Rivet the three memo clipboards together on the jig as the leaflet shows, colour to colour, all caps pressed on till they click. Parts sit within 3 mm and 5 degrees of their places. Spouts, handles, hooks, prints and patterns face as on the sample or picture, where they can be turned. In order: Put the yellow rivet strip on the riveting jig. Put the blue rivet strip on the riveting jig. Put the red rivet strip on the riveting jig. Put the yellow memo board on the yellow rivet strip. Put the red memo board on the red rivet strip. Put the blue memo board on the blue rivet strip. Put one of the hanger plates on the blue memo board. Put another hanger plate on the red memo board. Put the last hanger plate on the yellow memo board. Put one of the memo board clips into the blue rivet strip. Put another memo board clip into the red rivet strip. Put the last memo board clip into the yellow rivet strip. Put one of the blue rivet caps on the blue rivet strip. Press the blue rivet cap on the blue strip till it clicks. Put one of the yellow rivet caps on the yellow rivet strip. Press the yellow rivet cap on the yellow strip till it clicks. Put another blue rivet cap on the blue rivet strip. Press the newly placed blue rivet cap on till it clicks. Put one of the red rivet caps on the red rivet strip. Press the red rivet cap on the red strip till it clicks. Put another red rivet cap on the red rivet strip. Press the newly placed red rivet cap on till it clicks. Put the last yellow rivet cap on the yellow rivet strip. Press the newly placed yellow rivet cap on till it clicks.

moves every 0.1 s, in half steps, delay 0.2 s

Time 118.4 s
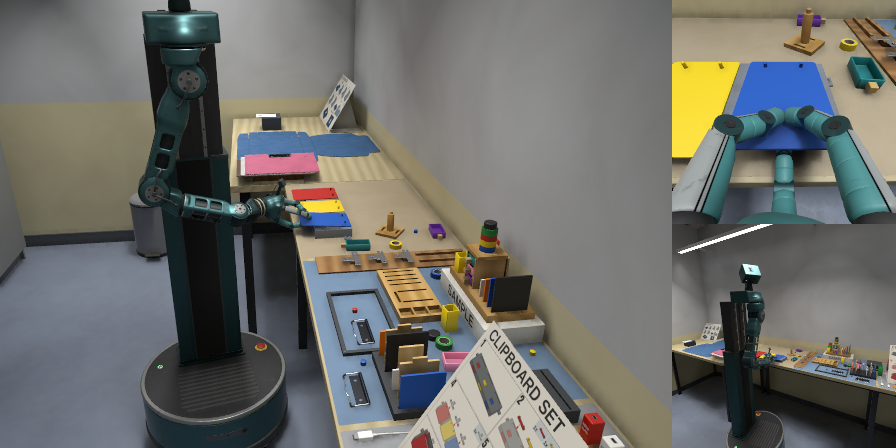C523 R478680676591539513494545411005t500491651i508504652m488507653e367640635

R465504493t500491501i510506500m492505499
R459500494t500494501i506503501m495503500
R465500495m499501501
R478500495t500499500m502499500
R491500498m503499500
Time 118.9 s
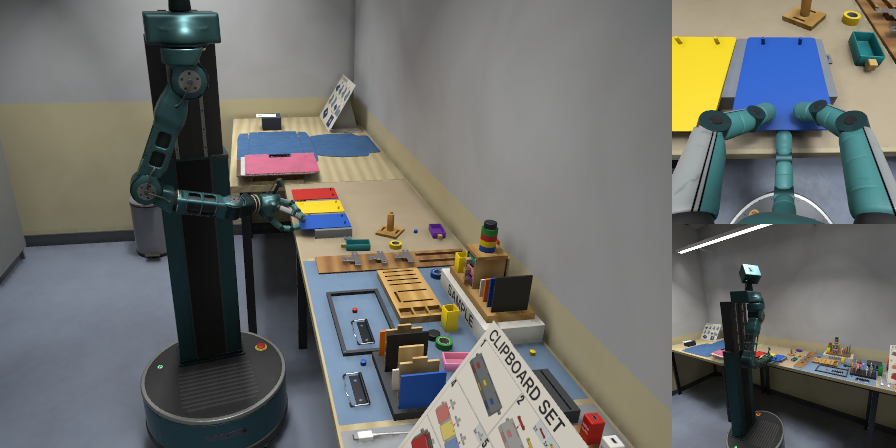C523 R471681675587547512489543410026t500481652i518510653m480512652e361637631

Rm502499500
R500500500
hold
R498498499
R485482498
R472468497
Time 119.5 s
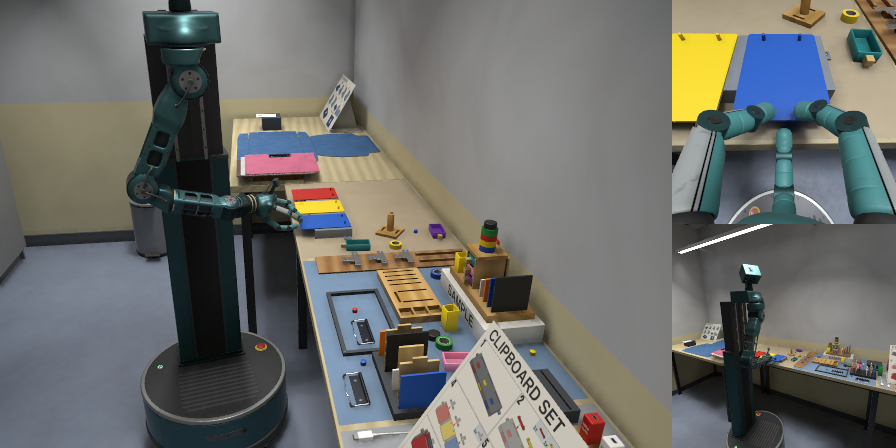C523 R469681674587547512489543410024t500480652i518510653m482510652e360637631

R476474496
hold
hold
hold
hold
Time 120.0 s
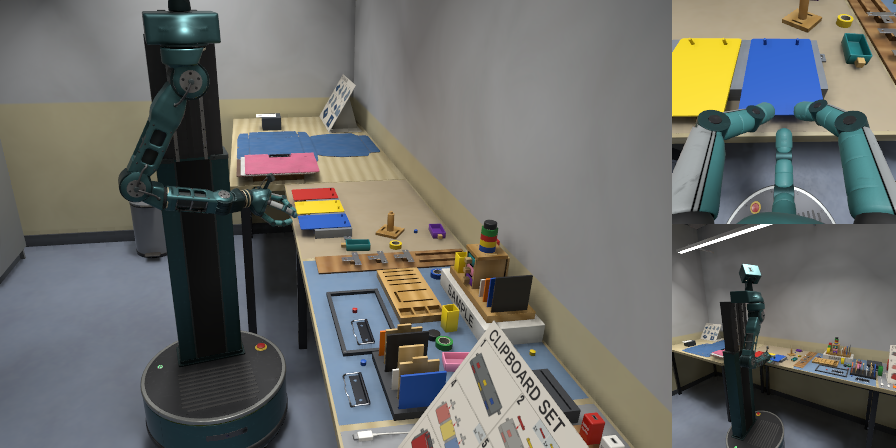C523 R465677674587547512489543410024t500480652i518510653m482510652e356634627

Rt500499501
Rt500490503i508504502m492505503
Rt500470506i526515505m474515506
Rt500454503i543525503m457525503
Rt500449497i546526497m455526497
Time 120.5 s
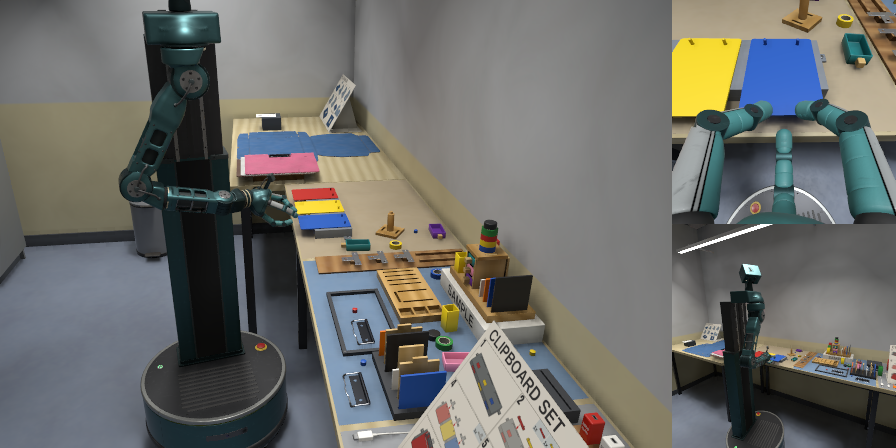C523 R465677674587547512489543410046t500468656i527515656m473515656e356634627

Ri532518494m468518494
Rt500481495
hold
hold
Rt500500499
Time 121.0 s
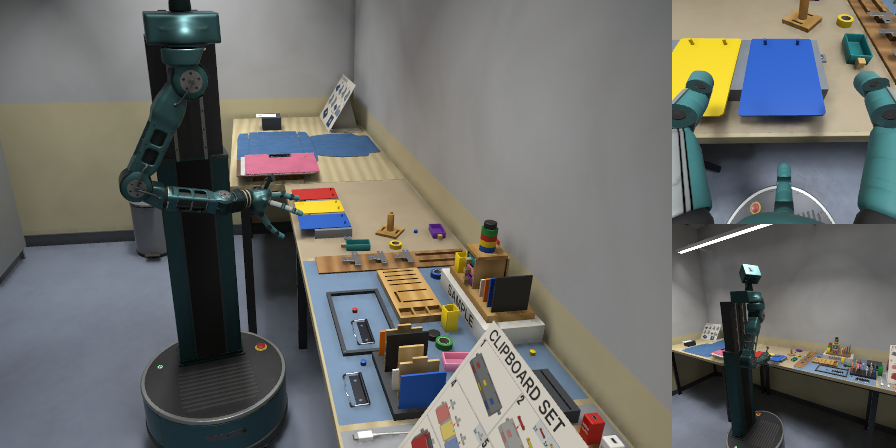C523 R465677674587547512489543410148t500415653i572542653m428542653e356634627

R502500499t500507500i497499500m502499500
R506498492501500502500t500514500i492496500m507496500
R509498481498502507500t500513500i489494500m510494500
R517498469496502516500t500509500i490494500m509495500
R524496457492502523500t500505500i490494500m509495500
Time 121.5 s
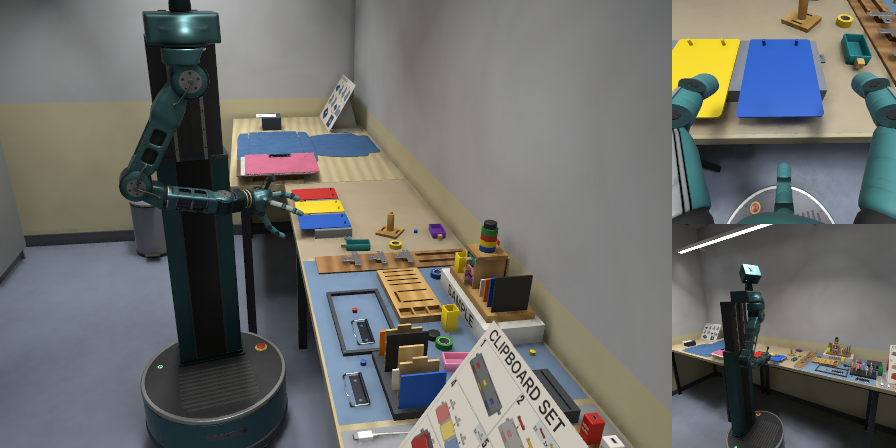C523 R467677671586550511487542410129t500429652i563536653m436537653e355634632

R535494445490502532500t500504500i490494500m509495500
R543492437489500536500t500504500i490494500m509495500
R554490430490500540500t500506500i490494500m509495500
R561488426490500540500t500507500i490494500m509495500
R568488426490500540500t500508500i490494500m510494500
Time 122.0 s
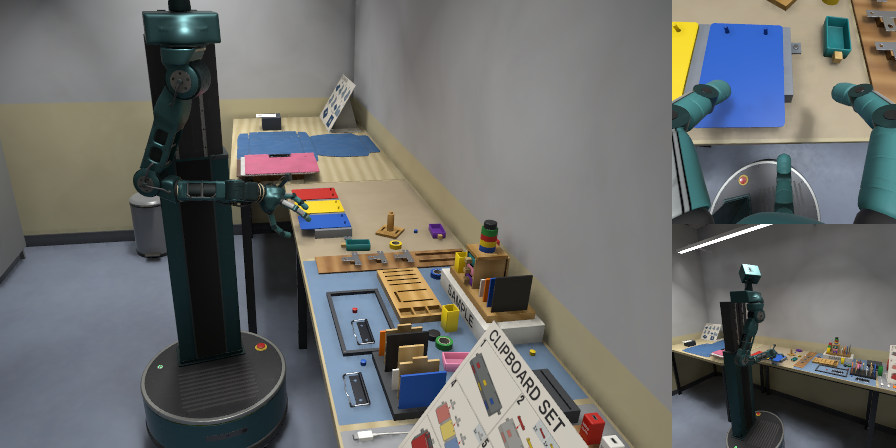C523 R477675656568573505477528407102t500437652i548528653m449529653e366640651

R570490428492498539500t500508500i490494497m510494500
R573494431492498541500t500508500i490494492m510494497
R573498433492500541500t500508500i490494488m510494491
R574498437492500539500t500509500i489494487m510494487
R575496441491500537500t500512494i490494491m510494487
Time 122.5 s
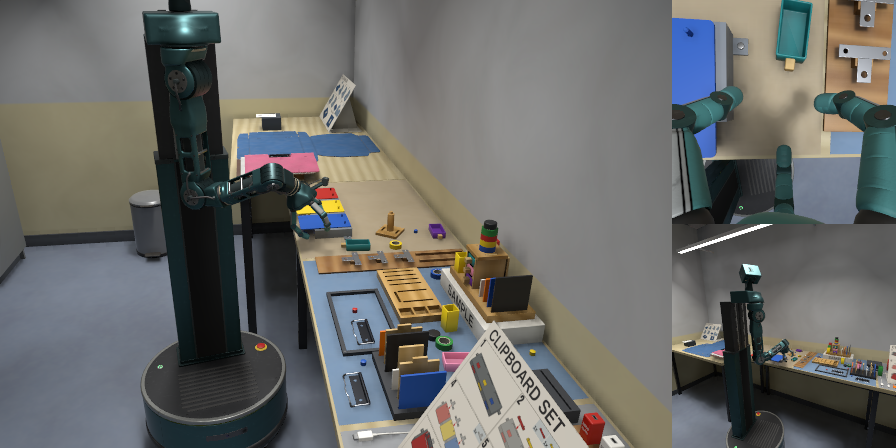C523 R493674639542591500471513405071t500448652i533519645m464521649e405646642

R574494443491502537500t500512490i492495496m510494492
R571492446491502537500t500511487i498499499m508495496
R563490450492502533500t500512490i497498500m502499499
R555490457493502529500t500509494m503498500
R537492468495502522500t500507497m502499500
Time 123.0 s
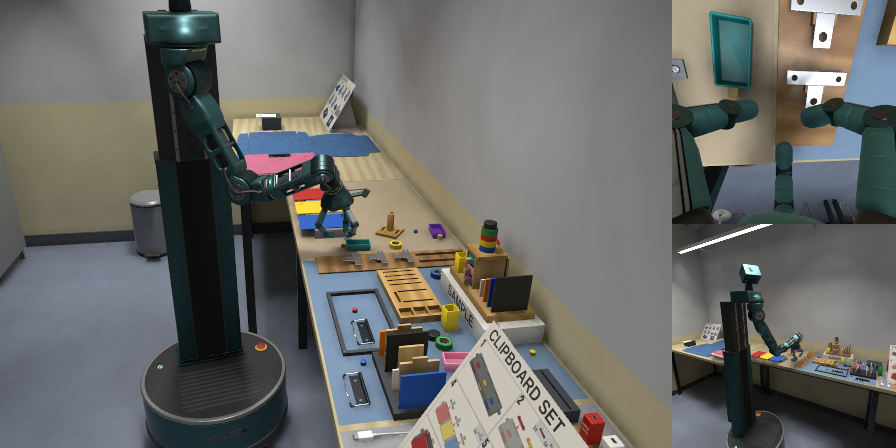C523 R511673624509599493468496405041t500467639i523513637m477513637e440634631

R524492479498500515500t500504500m501500500
R510496489498500507500t500498501i494496496m506496496
Rt500493501i500500499m501500500
Rt500500499i501501500
Rt500505499i503502502
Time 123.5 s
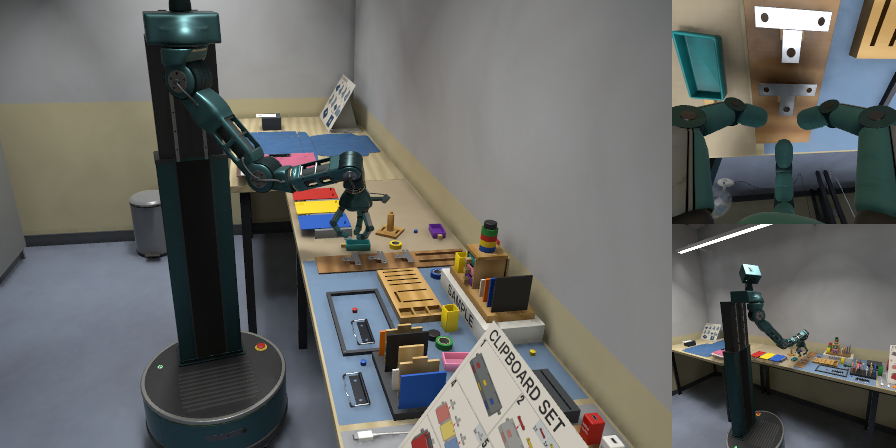C523 R516671619497599490468489406031t500471638i518510635m481511635e451626627

hold
hold
B506500506
B517500519
B531501535
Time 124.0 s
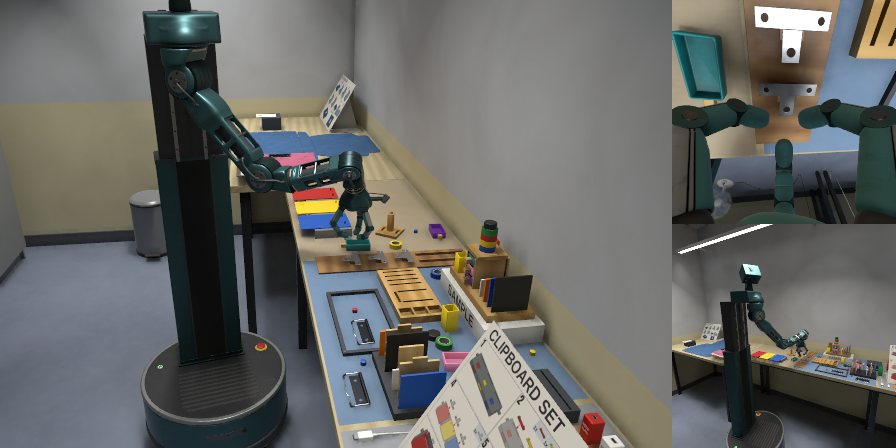C523 R517671619497599490469489405032t500476637i521512636m479512637e451626627

R503502495 B544502549
R505504495 B554503559
B561504566
B564504570
B565504571
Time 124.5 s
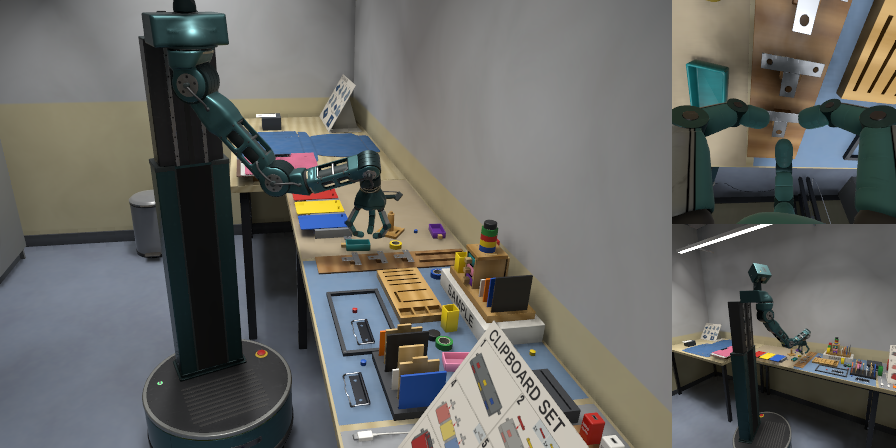C523 R532671621499599490486490402032t500476637i521512636m479512637e466626618

R500500502 B563504569
R500500502 B559504565
B551503555
B540502543
R498498502 B527501529
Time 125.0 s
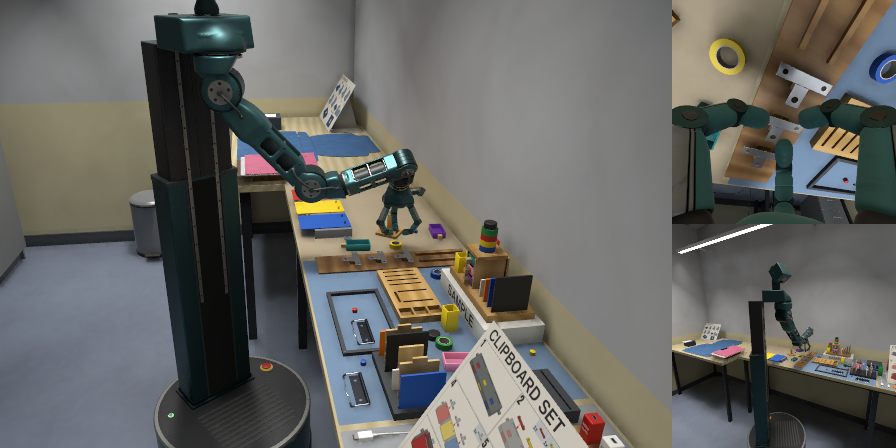C523 R554672628502599490512490401032t500476637i521512636m479512637e489626609

B513501514
R496496501500500500500
hold
hold
hold
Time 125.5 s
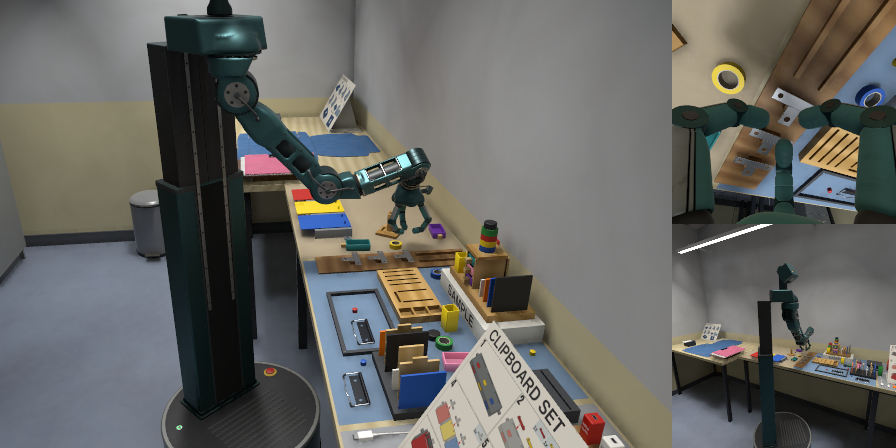C523 R556671630502599490515490402032t500476637i521512636m479512637e495626607

hold
R502520502 B500500500
R501540506
R498550508500498500500
R500546508
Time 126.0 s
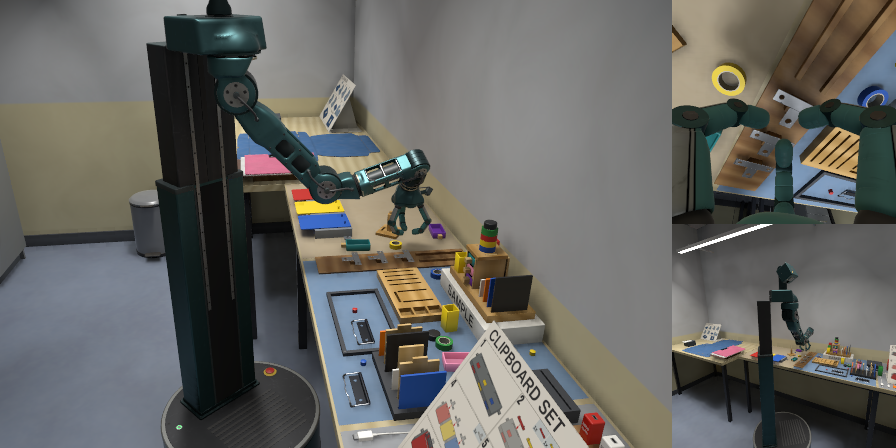C523 R557675630502599490515490402032t500476637i521512636m479512637e494626607

R501528504500498500500
hold
R500500500
hold
R498502500
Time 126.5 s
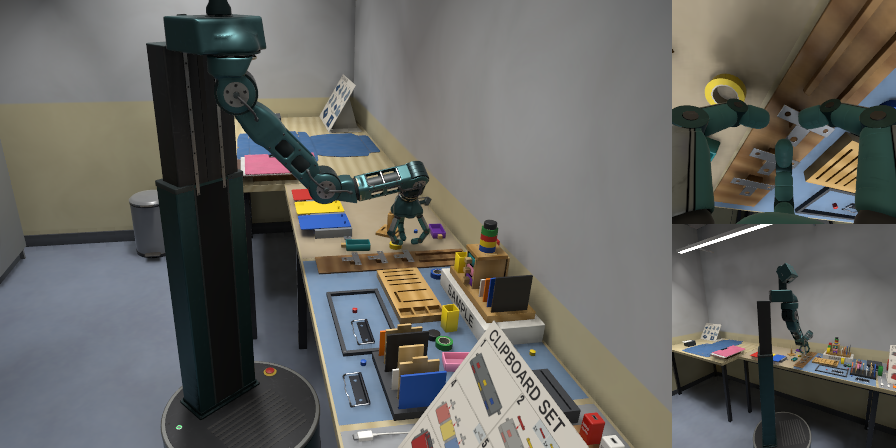C523 R557682631502599490517490402032t500476637i521512636m479512637e494626608

R499516494500502500500
R500532490500504500500
R500538492
R499530496
R500516498
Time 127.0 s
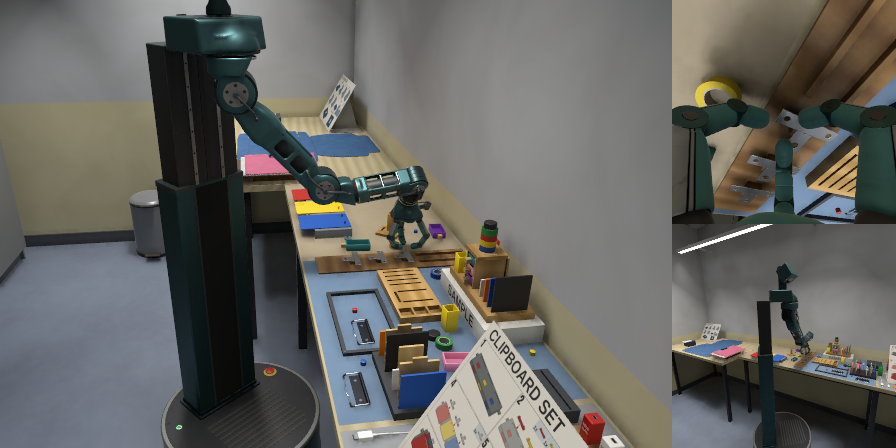C523 R557687630501599490515490402032t500476637i521512636m479512637e493627607

hold
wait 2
Rt500506500i495497500m505497500
Rt500511500i490494500m510494500
Rt500501499i498499499m502499499
Rt500503498i495497497m505497497
